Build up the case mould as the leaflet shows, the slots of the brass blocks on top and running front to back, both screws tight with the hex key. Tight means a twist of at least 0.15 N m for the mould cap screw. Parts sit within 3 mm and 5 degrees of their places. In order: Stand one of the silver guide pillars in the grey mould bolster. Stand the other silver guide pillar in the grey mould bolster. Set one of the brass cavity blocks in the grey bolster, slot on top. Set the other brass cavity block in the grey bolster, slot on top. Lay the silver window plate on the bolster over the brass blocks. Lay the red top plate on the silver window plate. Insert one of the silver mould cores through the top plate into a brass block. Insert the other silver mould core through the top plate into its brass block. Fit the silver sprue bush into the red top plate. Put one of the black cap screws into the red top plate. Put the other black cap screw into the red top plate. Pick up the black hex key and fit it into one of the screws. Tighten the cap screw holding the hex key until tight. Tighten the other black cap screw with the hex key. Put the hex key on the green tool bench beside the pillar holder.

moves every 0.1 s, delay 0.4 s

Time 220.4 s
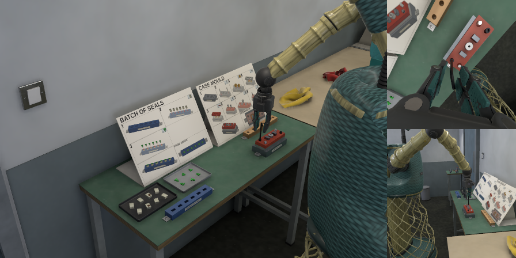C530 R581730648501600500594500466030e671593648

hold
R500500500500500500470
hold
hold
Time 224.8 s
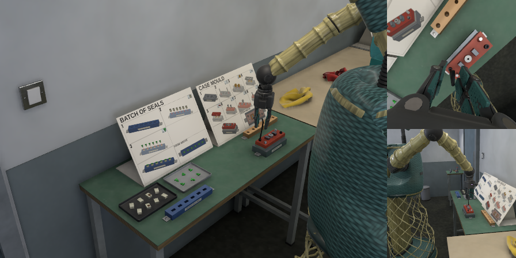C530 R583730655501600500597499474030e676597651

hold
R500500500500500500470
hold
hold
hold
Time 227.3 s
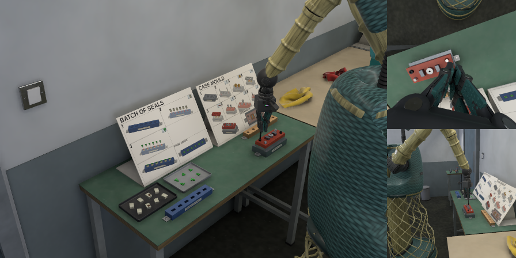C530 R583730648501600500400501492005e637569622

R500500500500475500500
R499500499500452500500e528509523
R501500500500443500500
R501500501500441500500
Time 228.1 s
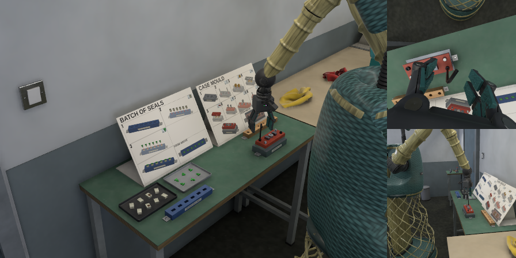C530 R581730648501600500407501464072e641571626

R500500500500443500500
R500500500500444500488
R500500499500445500500e523522516
R500500499500446500461
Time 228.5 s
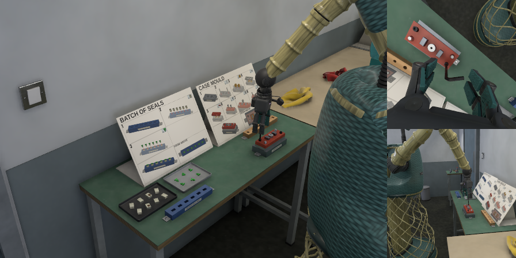C530 R581730648501600500471501404072e655579637

R500501500500447500500e519522514
R499500500500447500500
R500500500500458500500
R500500500500480500500
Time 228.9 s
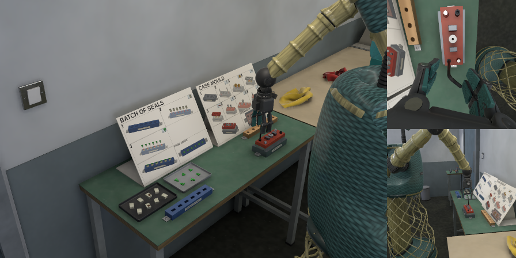C530 R581730648501600501553500415060e667588646

R500500499500495500500
hold
hold
hold
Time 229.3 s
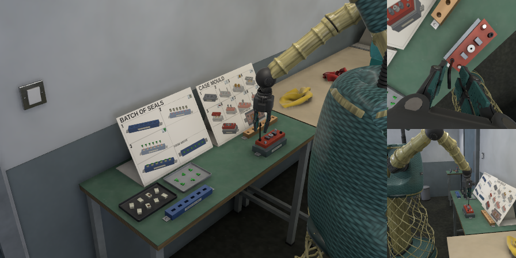C530 R581730648501600500596500474030e674596650

hold
hold
R499499500500500500470
hold
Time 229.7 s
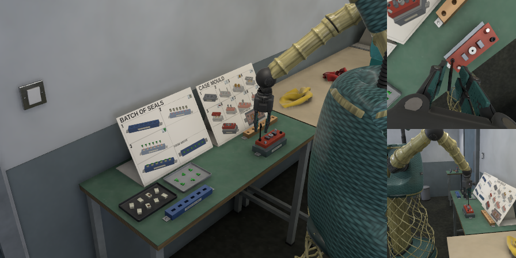C530 R582730648501600500598500478030e674596650

hold
R500500499
R500500499500501500500
R498500500500516500500e496498499
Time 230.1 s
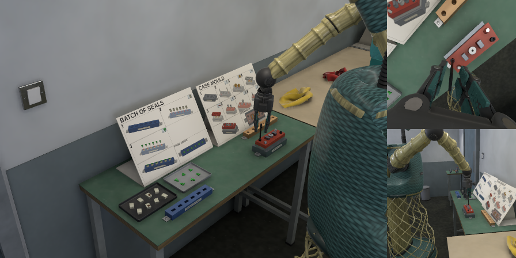C530 R581730648500600500598500478024e674596650

R495500501500538500500
R494500502500551500500e481486491
R494500504500555500500e480484489
R495500505500556500500e478483487
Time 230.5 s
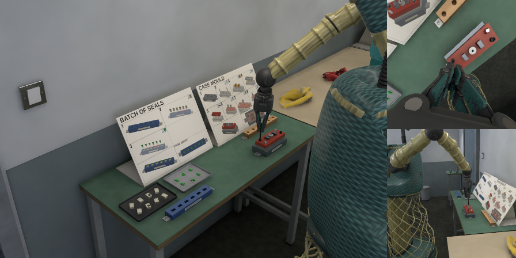C530 R581730648500600501597500477005e674596650

R497500506500558500500e479482486
R499500506500559500500
R500500507500559499500
R502500506500559499500e472479479
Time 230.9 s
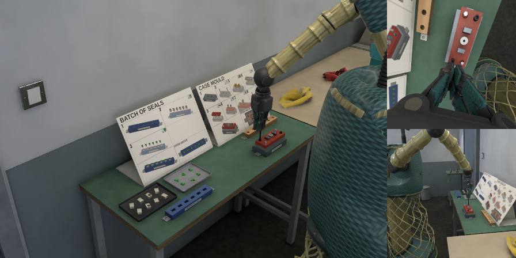C530 R579730649501600500561500421005e667591647

R503500506500559499500e473480479
R505500505500559500500e472481477
R506500503500559500500e471482476
R507500502500559499500e470483475
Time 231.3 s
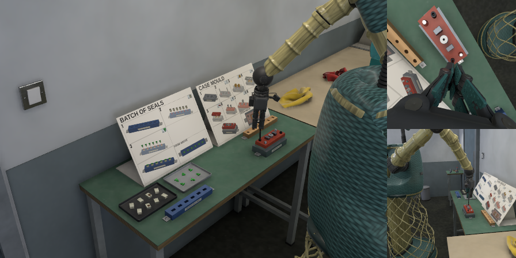C530 R579730652500600500477500403005e657582640

R507500500500559499500e469485474
R505500500500548500528e476489479
R502500500500524500500e487495489
R501500500500506499500
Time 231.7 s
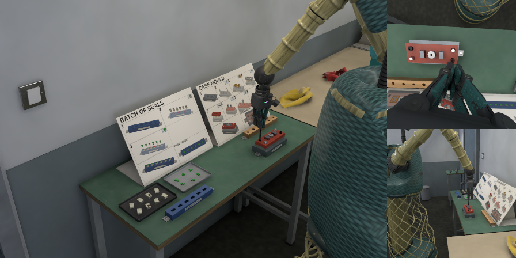C530 R581730655500600500410500457005e646574631

hold
R500499500500488500538
R500499500500465500500
R501500500500448500500e531512524
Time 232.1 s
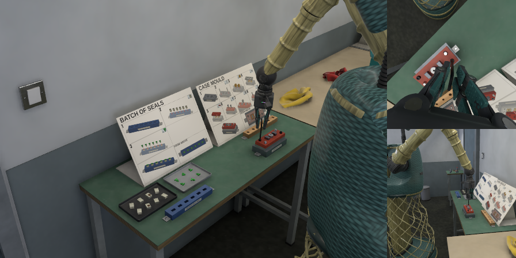C530 R583730655500600500402500522030e636570623

R500500500500441500500
R500500500500441500500e535518527
R500500500500441500500
R500500500500441500500e533522524
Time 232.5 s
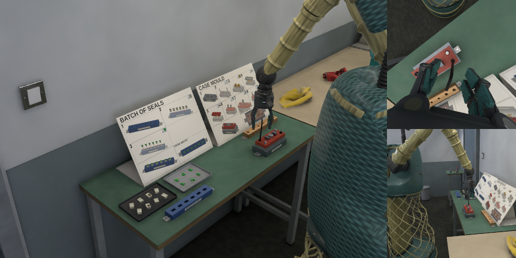C530 R583730655501600500400501499070e639571625

R500500500500442500500
R500500500500442500500e529523521
R500500500500443500500
R500501500500444500488e523522516
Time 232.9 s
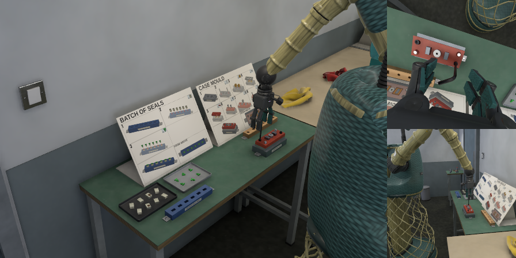C530 R583730655501600500439500421072e655578636

R500500499500446500500
R500500499500446500464e519520512
R500500499500446500500
R501500500500449500500e515518509
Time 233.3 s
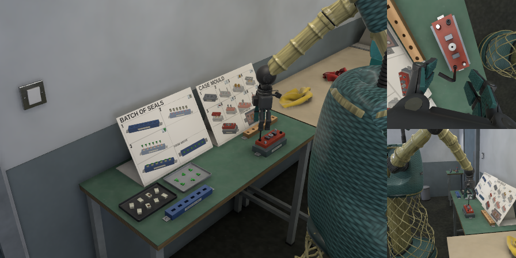C530 R583730655501600500523500403072e667587645

R500500500500467500500
R500500500500488500500
hold
hold
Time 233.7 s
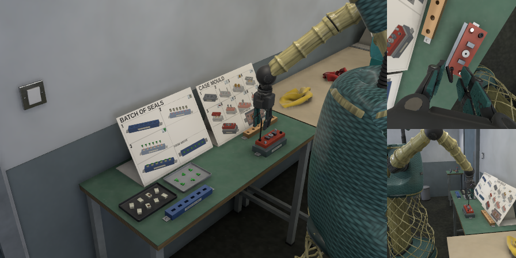C530 R583730655501600500587499451030e675596650

R500500500500500500470
hold
hold
hold
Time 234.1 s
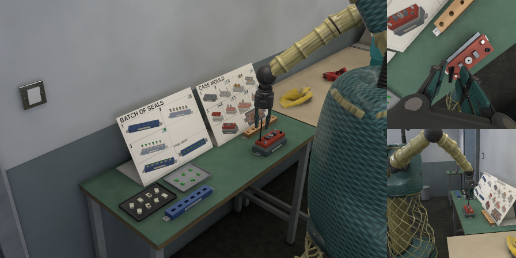C530 R583730655501600500598499478030e678599652

R500500499
hold
R501500499500511500500
R503500498500531500500e495491496
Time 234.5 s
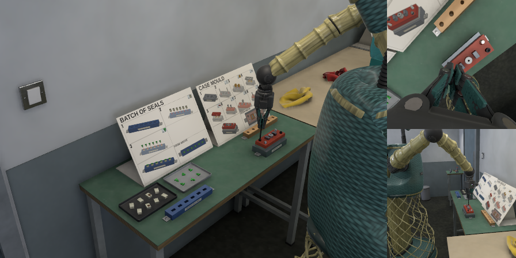C530 R583730655501600500598499478005e678599652

R505500496500547500500
R505500495500552500500e488481490
R504500494499553499500e485482489
R502500494499553499500e481480487
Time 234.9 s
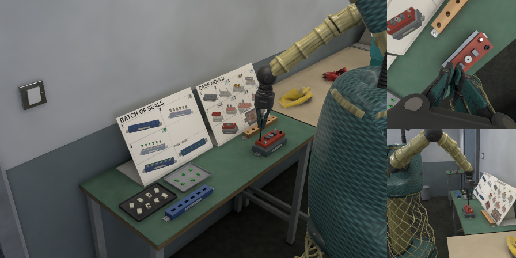C530 R583730655500600500594500466005e677598651

R502500493500553500500e478477484
R500500492500554500500e475477483
R499500492499555499500e471478481
R497500493499556499500e467479478
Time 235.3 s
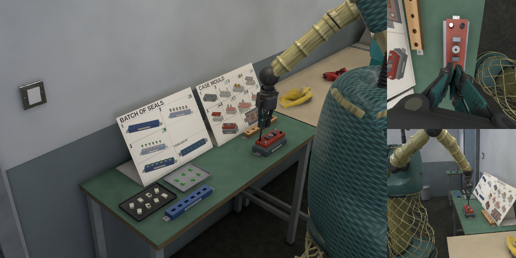C530 R585730653500600500542500409005e673590647

R496500493499557499500e465480476
R495500494499558500500e462481475
R494500495499558500500e462483474
R493500496500558500500e463487474
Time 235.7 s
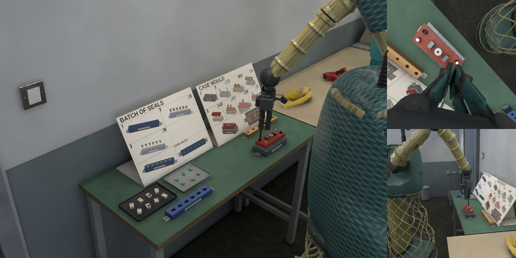C530 R585730650500600500462500407005e662580640

R492500497500557500500
R493500499499545500500
R496500500499529500500
R498500500500519501500
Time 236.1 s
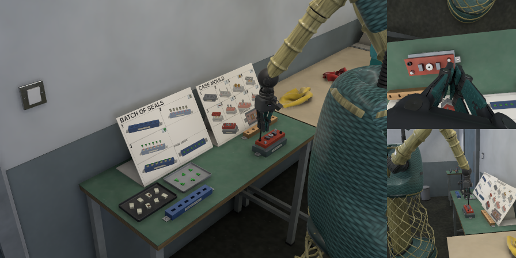C530 R583730648500600500405500470005e645571628

R498500500500516501500
R497500500500516500500
R497501500500516499500
R498501499501511500500
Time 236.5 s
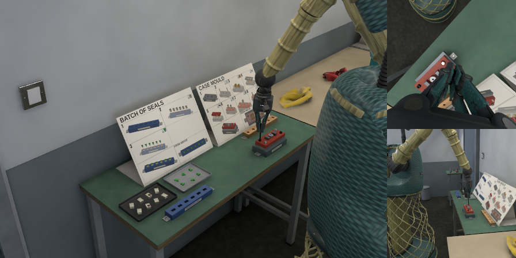C530 R581730648501600500404501529005e633568620

R499500499501505500500
hold
hold
R500500499500496499500
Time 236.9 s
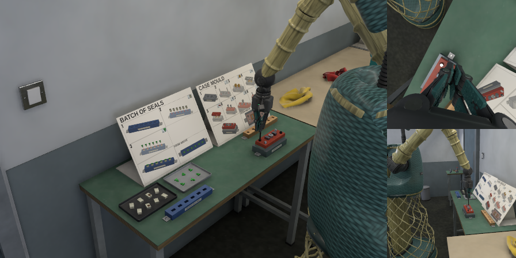C530 R580730648501600500413501549005e630568617

R501500498500492499528
R500500499500493500500
R500500500
hold
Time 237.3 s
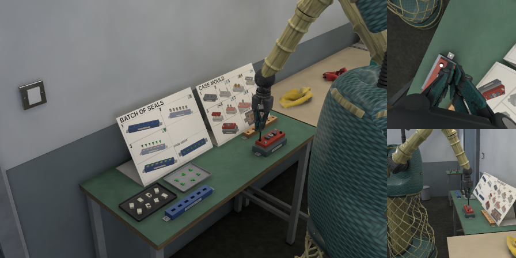C530 R580730648500600500414500551005e629567616

hold
hold
R500489500500500500503e509494499
R500478500500501501506
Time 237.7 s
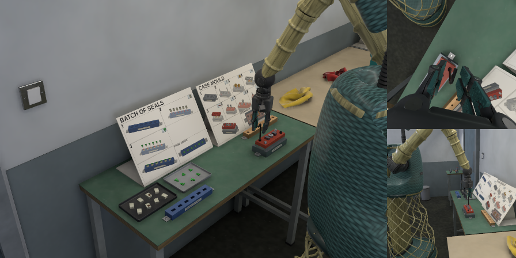C530 R581730648501600500410500544034e629567617

R503474499498504505500
R505477497496507510500
R508487497495512515500
R510497498493515519500
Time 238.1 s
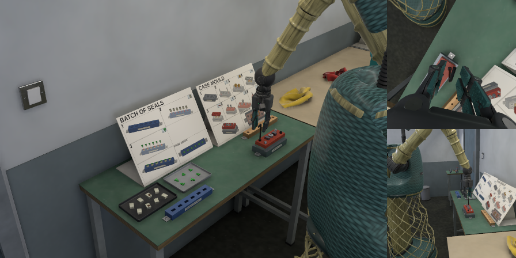C530 R580727648500600500410500544038e631566617

R511501497492515521500
R511501497493515522500
R511501497493515521500
R510502497493515520500
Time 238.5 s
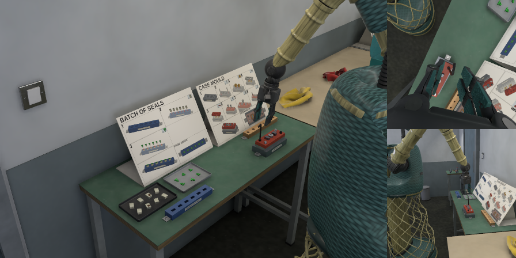C530 R583719647483598496418488556040e648561620

R508503498493515519500
R508504498493514519500
R507505498494514519500
R507506499494514519500e573569518
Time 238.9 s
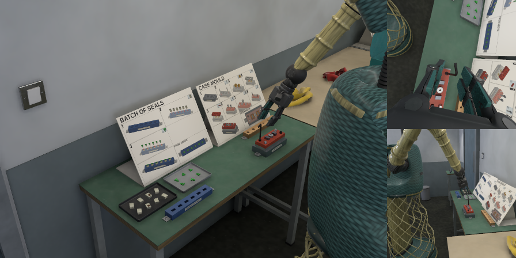C530 R587720645452588493439473575040e679570634

R506507499493514519500e569575513
R505508500494513519500e563578507
R504509501494513518497e553576502
R502509502494513518497e543573499
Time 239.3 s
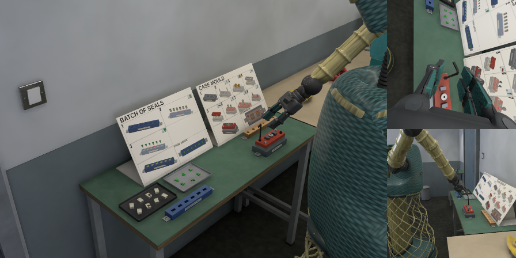C530 R590721644429571499465467588040e710591644

R501510502495513518500e532566498
R501512502495513518500e522558498
R500513502495513518500e510550500
R499513502494513518500e501545502
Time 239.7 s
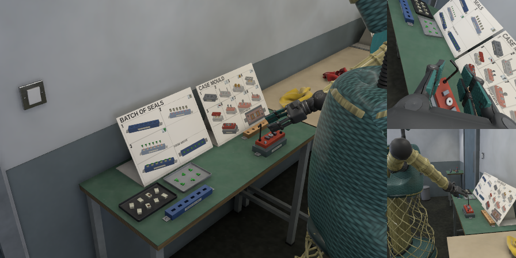C530 R591724645414550509492470595038e735621648

R498514501494513518500
R498514502495512518497
R499515502495512518500
R499513502495512516500
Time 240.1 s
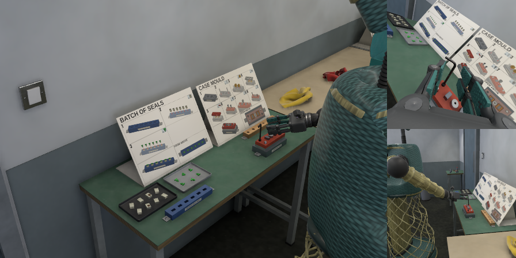C530 R592729646407528524518479596037e744644648

R499511501496509512500
R499506500498505507500
hold
hold
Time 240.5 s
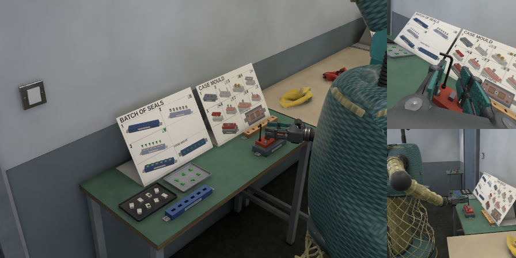C530 R591735647408507539539494592034e742663648

hold
hold
hold
R499499499
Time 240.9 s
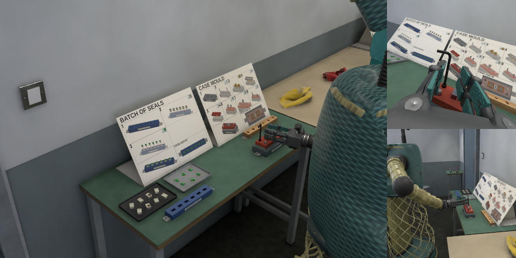C530 R591737648411500545545501589034e739671649

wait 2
R493499501500499500496
R487499503500499500492
R485499504
R487499504
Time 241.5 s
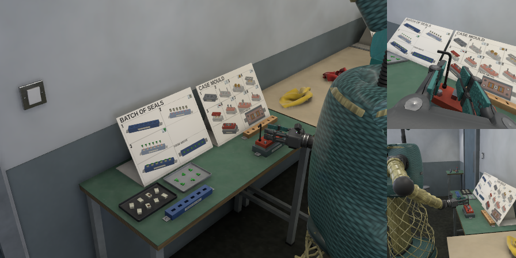C530 R591737647411500545545501589034e739671649

R492499502500499500500
R496499501
hold
R499500500
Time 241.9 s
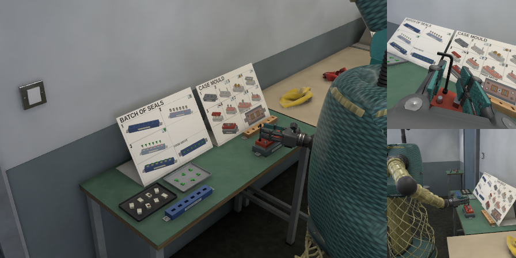C530 R586736649410500544544501590030e735671650

R499500500500500500495
hold
hold
hold
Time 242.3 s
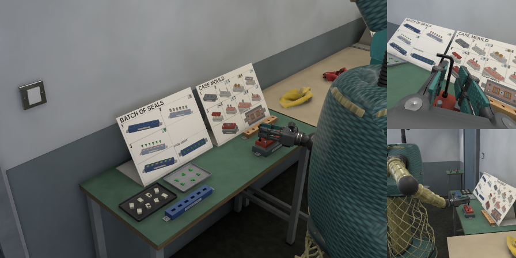C530 R584736649410500543543501590026e733671651

R500500499500500500479
hold
hold
hold
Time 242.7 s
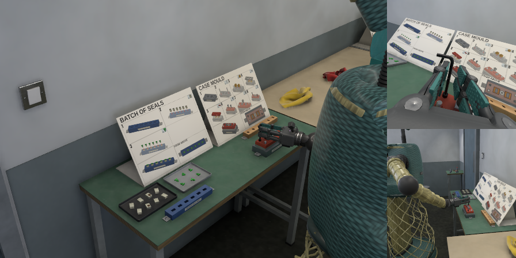C530 R584736650410500543543501590021e733671651

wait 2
R500493499
R500487500499501499500
R503485504498503498500
R506488510496506496500
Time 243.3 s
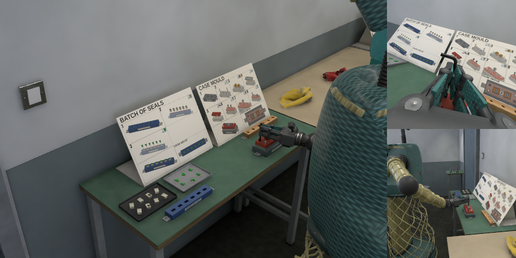C530 R584736650410500543543500590006e733671651

R511492520492512493500
R516497528488518490500
R519499532487521488500
R519500531486521487500
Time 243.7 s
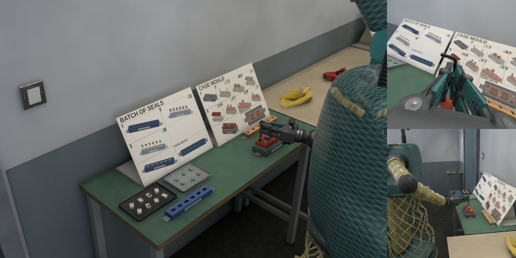C530 R585732650411502545545501589006e735668651

R519501531486521487500
R520501531486521488500
R519501530485521489500
R518501528484521490500
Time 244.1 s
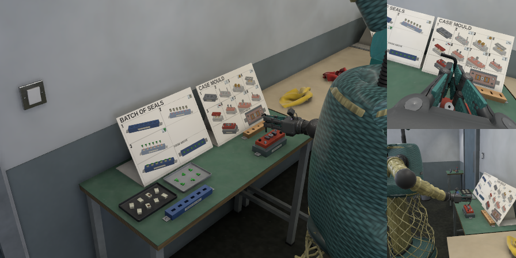C530 R591730661425521562565507576006e736659652

R517500527484522491500
R516500525483521493500
R515500523482521494500
R515500522482521496500
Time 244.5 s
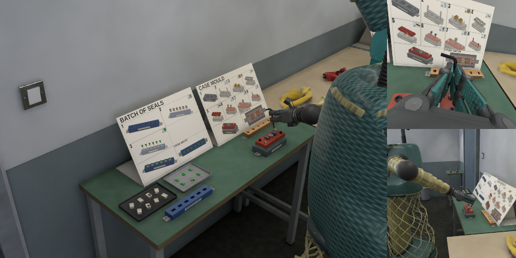C530 R600731675451547574585508552006e732648653

R513499520482521498500
R512500518481521499500
R511500517481520500500
R511502517482520501500
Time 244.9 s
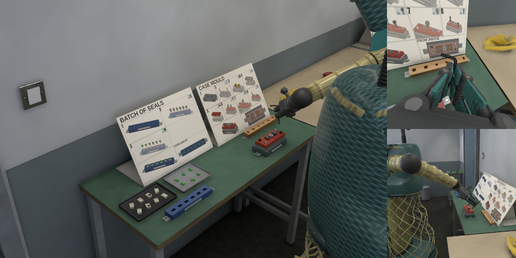C530 R607732686480569569597507521006e727640655

R511504518483520502500
R512508518483520503500
R512512518484518503500
R512515518486516503500
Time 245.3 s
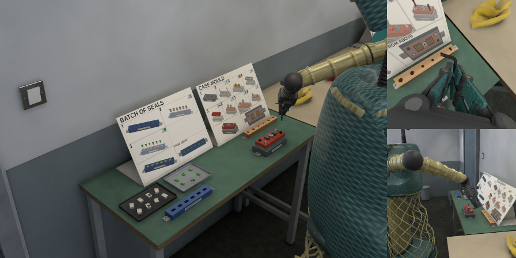C530 R613732694500586550599507488006e724637656

R510518518488514503500
R510523517491512503500
R510525516493510504500
R510526515495508504500
